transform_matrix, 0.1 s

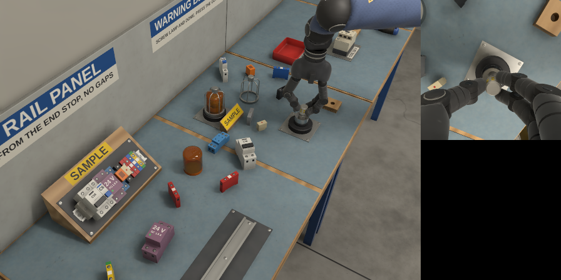R 746 -109 85, 0 1 -100, -64 -77 -1, 12, tips 0 -18 176, 15 17 177, -15 17 177. Base. Camera 53 638 903, 61 -37 -70, -51 -86 0
matrix: 0.772 -0.636 0.002 0.746 -0.636 -0.772 0.014 -0.109 -0.007 -0.012 -1.000 0.085; gripper: 0.012; thumb: 0.000 -0.018 0.176; index: 0.015 0.017 0.177; middle: -0.015 0.017 0.177
base: 0.000 0.000 0.000

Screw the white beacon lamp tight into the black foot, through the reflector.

matrix: 0.479 -0.878 -0.008 0.747 -0.878 -0.479 0.014 -0.110 -0.016 0.000 -1.000 0.084; gripper: 0.000; thumb: 0.000 -0.007 0.172; index: 0.015 0.009 0.175; middle: -0.015 0.010 0.174
